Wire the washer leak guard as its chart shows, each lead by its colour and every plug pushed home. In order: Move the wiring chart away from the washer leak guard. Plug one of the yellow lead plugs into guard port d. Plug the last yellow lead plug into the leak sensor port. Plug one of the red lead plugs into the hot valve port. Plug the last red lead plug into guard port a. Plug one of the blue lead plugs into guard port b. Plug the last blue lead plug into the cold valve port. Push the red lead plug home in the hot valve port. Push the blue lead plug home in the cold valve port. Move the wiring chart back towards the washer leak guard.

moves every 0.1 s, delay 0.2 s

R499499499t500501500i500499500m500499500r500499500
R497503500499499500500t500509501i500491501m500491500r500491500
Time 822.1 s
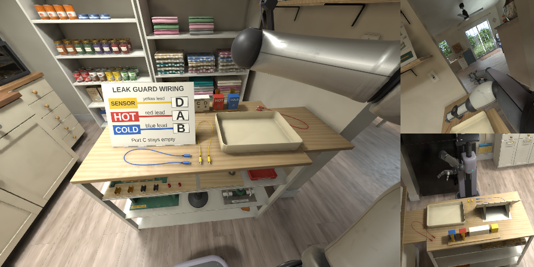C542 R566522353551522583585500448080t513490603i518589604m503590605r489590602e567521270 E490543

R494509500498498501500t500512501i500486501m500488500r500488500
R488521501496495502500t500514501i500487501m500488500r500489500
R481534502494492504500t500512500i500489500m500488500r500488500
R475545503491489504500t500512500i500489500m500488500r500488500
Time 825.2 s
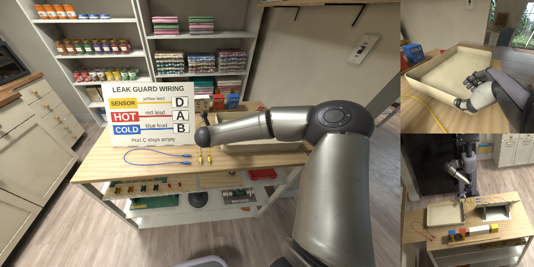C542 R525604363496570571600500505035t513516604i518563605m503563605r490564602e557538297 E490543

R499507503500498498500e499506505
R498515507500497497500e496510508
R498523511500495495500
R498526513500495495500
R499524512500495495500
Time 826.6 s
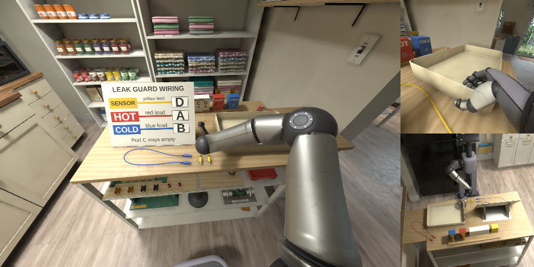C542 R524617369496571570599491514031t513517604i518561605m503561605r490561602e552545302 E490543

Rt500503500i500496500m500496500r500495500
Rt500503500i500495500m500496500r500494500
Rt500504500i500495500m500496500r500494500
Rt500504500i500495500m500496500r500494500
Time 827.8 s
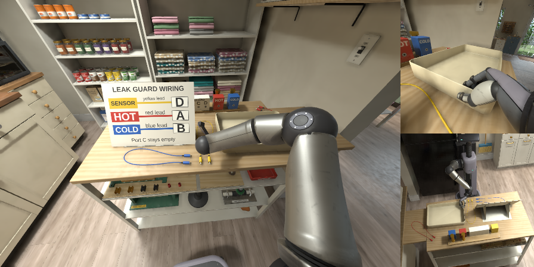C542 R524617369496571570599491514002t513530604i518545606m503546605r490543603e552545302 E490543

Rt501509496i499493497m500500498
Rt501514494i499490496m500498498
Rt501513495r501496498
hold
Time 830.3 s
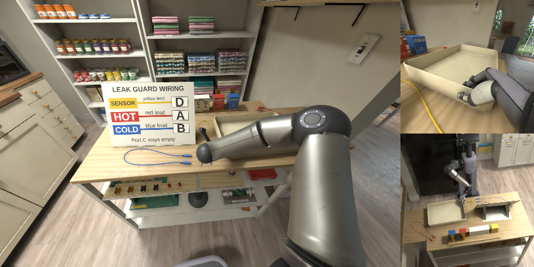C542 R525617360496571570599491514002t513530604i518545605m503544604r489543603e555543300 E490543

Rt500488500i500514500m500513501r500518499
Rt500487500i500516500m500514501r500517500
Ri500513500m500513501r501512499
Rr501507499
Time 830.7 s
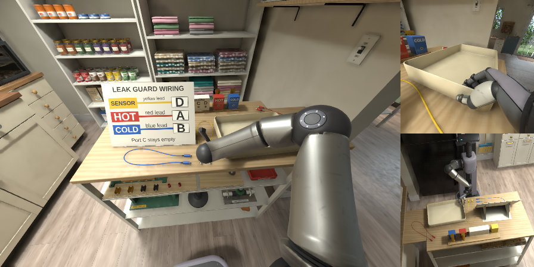C542 R525617360496571570599491514023t513520604i518557605m503556605r489557603e555543300 E490543

hold
Rr500502500
hold
hold
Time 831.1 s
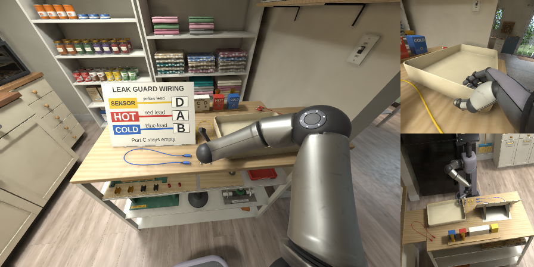C542 R525617360496571570599491514035t513515604i518563605m503563605r490564602e555543300 E490543

R499497499
R500487497
R501474495500499501500
R507462495498495503500
R512457496496491505500
R517460499494488507500
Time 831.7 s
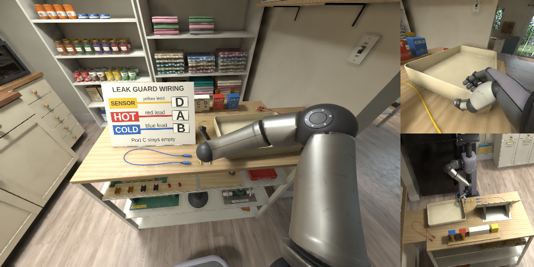C542 R526613359496571570599491514035t513515604i518563605m503563605r490564602e557541298 E490543

R518468501494486508500
R517475503494486508500
R515479504494486507500
R514481504494487506500
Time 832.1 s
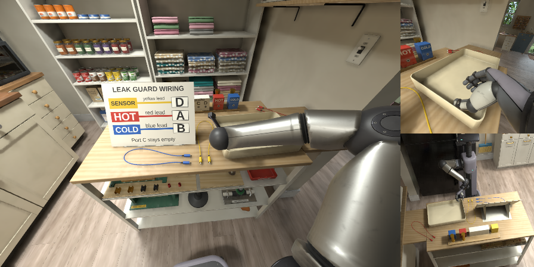C542 R531599359479575563596502529035t513515604i518563605m503563605r490564602e575537284 E490543

R513483504494487505500
R513485504494488505500
R513486504494489505500
R513486504494489505500
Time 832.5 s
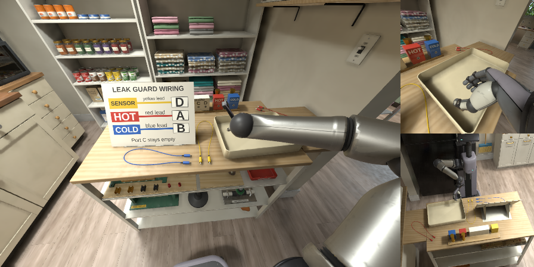C542 R536592360464577553589512544035t513515604i518563605m503563605r490564602e586541277 E490543

R512486504494489504500
R512487504494488504500e513515493
R512486504494488503500e512517496
R512487504494488503500e510518499
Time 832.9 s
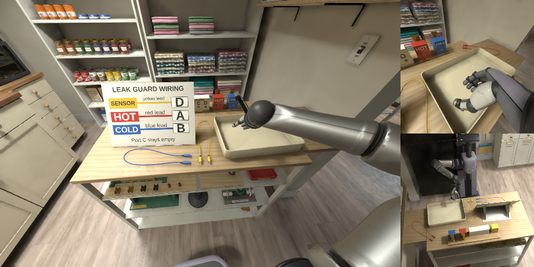C542 R540588361453578541581521554035t513515604i518563605m503563605r490564602e591546273 E490543

R513486504493488503500
R512486504493488503500
R512485503493488503500
R512485503493488503500
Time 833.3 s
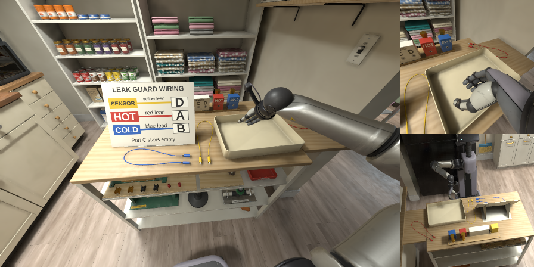C542 R545583362444579527571529564035t513515604i518563605m503563605r490564602e594550272 E490543

R513485504492488503500
R513483504492487502500
R512482504492487502500
R511481503493488502500
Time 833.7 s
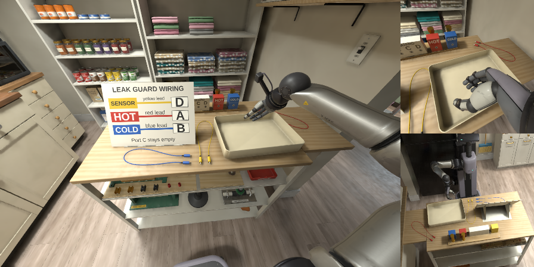C542 R549579363439578513562536570035t513515604i518563605m503563605r490564602e593550273 E490543

R510482502494489501500
R508485502495491501500
R505489501497493501500
R502494500
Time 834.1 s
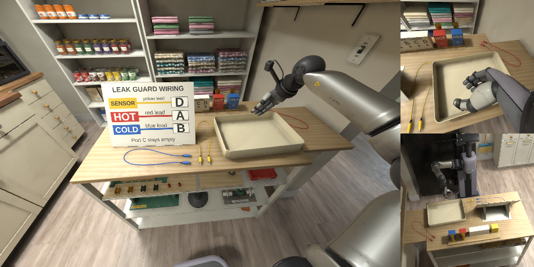C542 R553572364437577496550545575035t513515604i518563605m503563605r490564602e590548277 E490543

hold
hold
hold
hold
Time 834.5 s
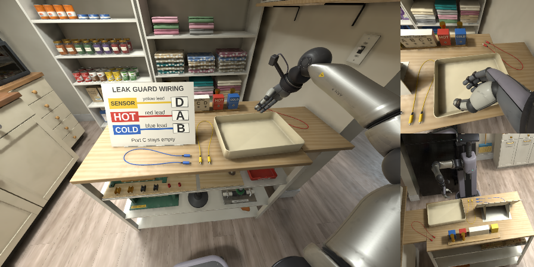C542 R555570364436576490544547576035t513515604i518563605m503563605r490564602e588547279 E490543

R499495500e499496501
R499489500e499489501
R499480499e499482501
R499473499e499477501
R499470499e498475501
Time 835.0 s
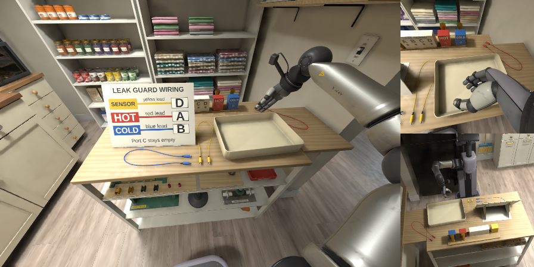C542 R555569364436576490545547576035t513515604i518563605m503563605r490564602e587547279 E490543

R499473499e499476501
R499476499e499477501
R499479499e500479501
R499480499e500480501
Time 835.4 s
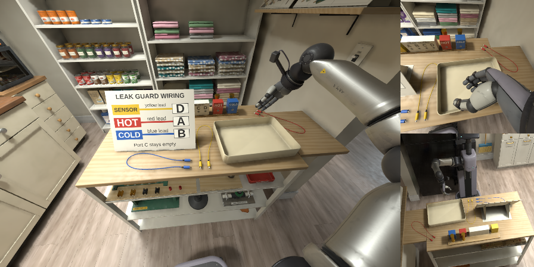C542 R555568364436576490545547576035t513515604i518563605m503563605r490564602e587546279 E490543

R499480499e500480501
R499480499e500480501
R499480499e501480501
R499477499e500479501
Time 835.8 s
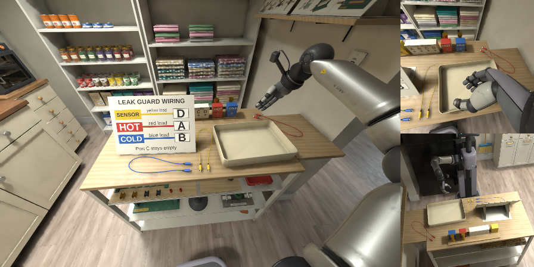C542 R555568364436576490545547576035t513515604i518563605m503563605r490564602e587545279 E490543

R499478499e500479501
R499479500e500479501
R499481500e501479501
R499485499e502481500
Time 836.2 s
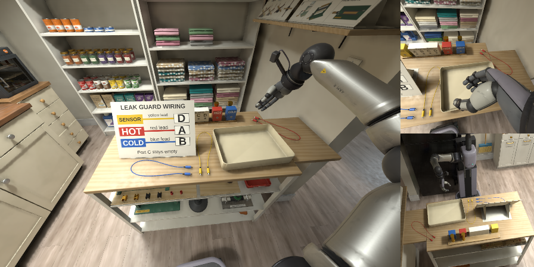C542 R555568364436576490545547576035t513515604i518563605m503563605r490564602e587546279 E490543

R499491499e503489499
hold
hold
hold
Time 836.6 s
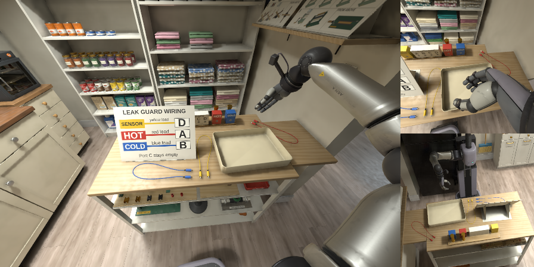C542 R555570364436576490545547576035t513515604i518563605m503563605r490564602e587547279 E490542

hold
B501500503
B504501512
B507501524
B511502535
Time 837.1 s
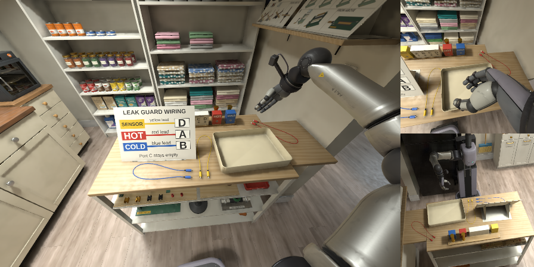C542 R555570364436576490545547576035t513515604i518563605m503563605r490564602e587547280 E490543

B514502546
B517503556
B519503564
B521504569
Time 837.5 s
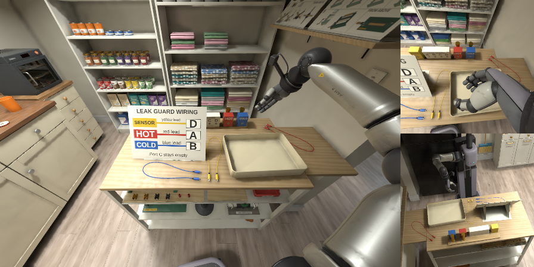C542 R555570364436576490545547576035t513515604i518563605m503563605r490564602e587547279 E490543

B522505574
B523505577
B523505578
B523504576
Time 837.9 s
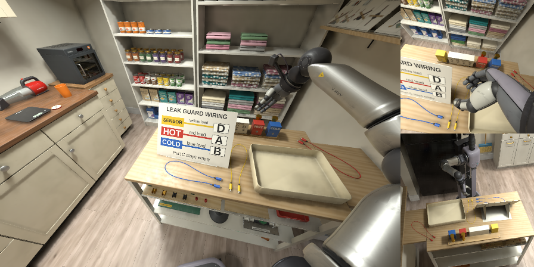C542 R555570364436576490545547576035t513515604i518563605m503563605r490564602e585547283 E490543

B522504573
B521504568
B518504561
B516503553
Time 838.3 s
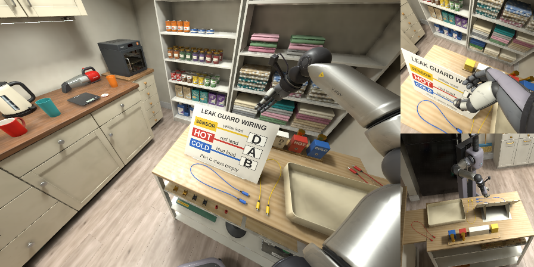C542 R555570364436576490545547576035t513515604i518563605m503563605r490564602e585547282 E490543

B513502544
R500498497500500500500 B510502533
B506501521
B503500509
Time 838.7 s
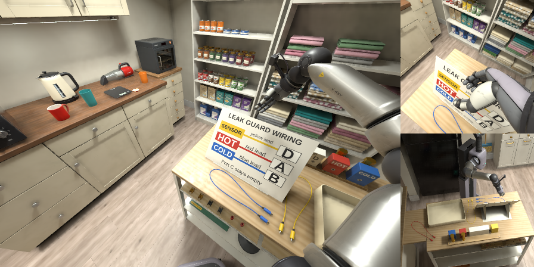C542 R555570364436576490545547576035t513515604i518563605m503563605r490564602e587547280 E490543

hold
hold
hold
hold
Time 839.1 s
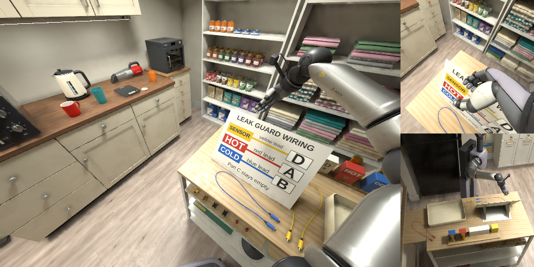C542 R555570364436576490545547576035t513515604i518563605m503563605r490564602e587547279 E490543

E499500
E485502
E457506
E422510
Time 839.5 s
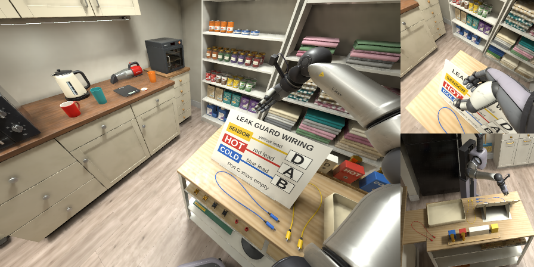C542 R554570364436576490544547576035t513515604i518563605m503563605r490564602e587547279 E490543

E392514
E374516
E373517
E388515
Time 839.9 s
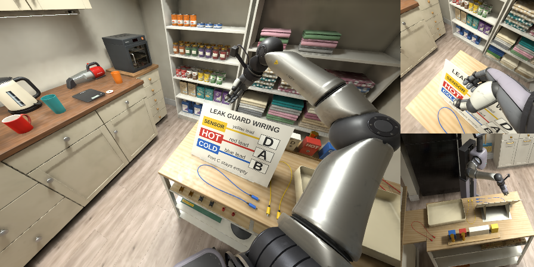C544 R517569375441576473523547585035t513515604i518563605m503563605r490564602e571546301 E474545

E417511
hold
hold
hold
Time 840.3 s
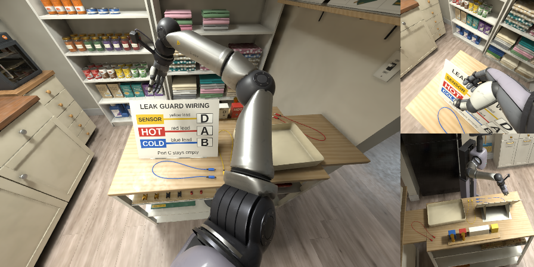C548 R446568367461576448479547586035t513515604i518563605m503563605r490564602e529545328 E446548

hold
hold
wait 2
R506500508
R513502519
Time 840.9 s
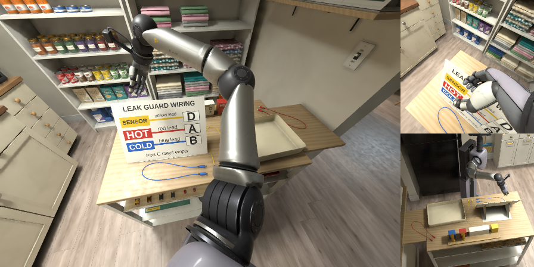C549 R436568362465576446473547584035t513515604i518563605m503563605r490564602e521544330 E442549

R521506532
R526510540
R528516543
R528521542501500499500
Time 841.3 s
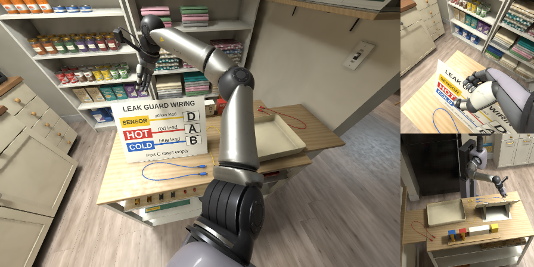C549 R442570372465576445473547584035t513515604i518563605m503563605r490564602e521547331 E442549

R523526531
R516529519
R508524506
R502517498
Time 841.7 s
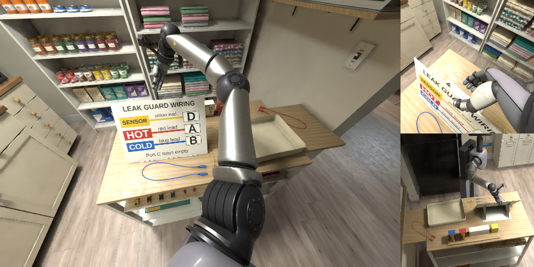C549 R451578384466577446473547584035t513515604i518563605m503563605r490564602e521551333 E442549

R499508495
hold
hold
hold
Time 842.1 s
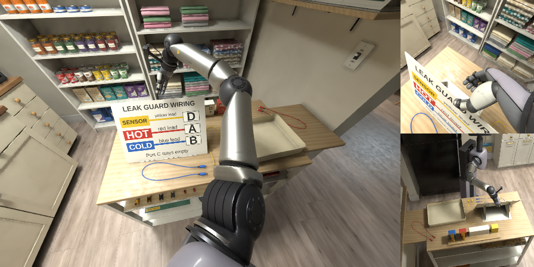C549 R451583384466577446473547584035t513515604i518563605m503563605r490564602e523553333 E442549

R500506494500501500500
R499513488
R498522483
R496526481
R496524482
